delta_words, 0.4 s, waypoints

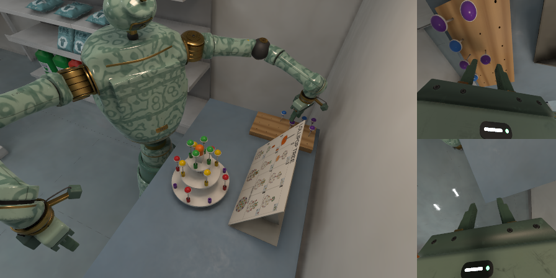R -348 588 191, 1 100 1, 86 -1 -51, 45. L 432 759 828, -9 99 10, -80 -1 -60, 41. Base. Camera 892, 1 74 67, 100 -1 0

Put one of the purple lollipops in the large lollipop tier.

R right 0 L left 2 down 40 away 6 cw 1 B500500500
